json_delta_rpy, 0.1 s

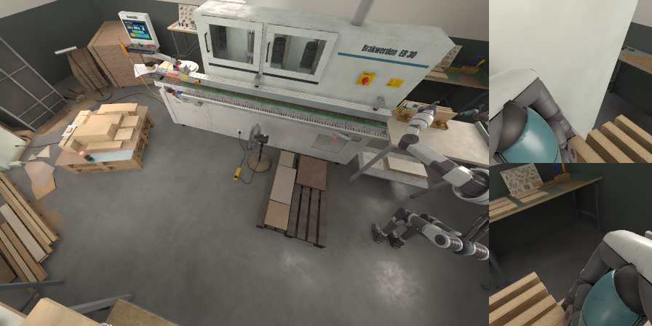R 1089 -102 1044, 48 46 -75, 68 -74 -2, 0, tips 30 55 100, 26 61 154, 9 55 93. L 1071 355 1027, 68 -18 -71, -36 -93 -11, 0, tips 29 -55 100, 24 -71 157, 9 -55 93. Base. Camera -872 1563 2154, 52 16 -84, 32 -95 1

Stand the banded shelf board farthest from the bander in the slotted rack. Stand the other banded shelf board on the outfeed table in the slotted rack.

{"right": {"position": {"x": 0.2, "y": 0.7, "z": -4.9}}, "left": {"position": {"x": 0.2, "y": 0.7, "z": -0.7}}}
